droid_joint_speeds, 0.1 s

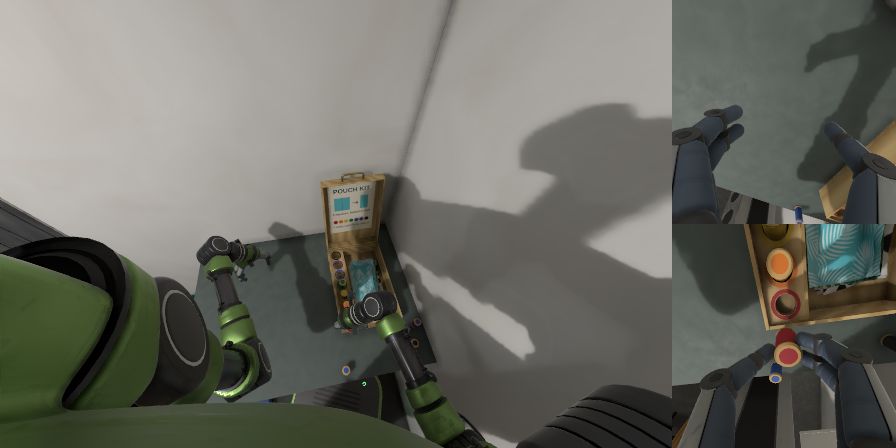R joints -35 -16 108 39 -82 103, 285 5 144, 0 0 -100, 35 -94 0, 21, tips 0 -17 145, 12 21 147, -12 21 147. L joints 41 -4 101 40 -91 99, 406 406 167, 0 0 -100, 73 -68 0, 89, tips 0 53 146, 12 -53 147, -12 -52 147. Torso joints 820. Base. Camera 103 17 1016, 56 12 -82, 22 -98 0

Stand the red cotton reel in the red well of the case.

[0.08, 0.20, -0.30, 0.02, 0.03, -0.13, 0.95, 0.000, 0.000, 0.000, 0.000, 0.000, 0.000, 0.000, 0.000, 0.000, 0.00, 0.00, 0.00, 0.00, 0.00, 0.00, 0.29, 0.000, 0.000, 0.000, 0.000, 0.000, 0.000, 0.000, 0.000, 0.000, 0.000, 0.000, 0.000, 0.00]
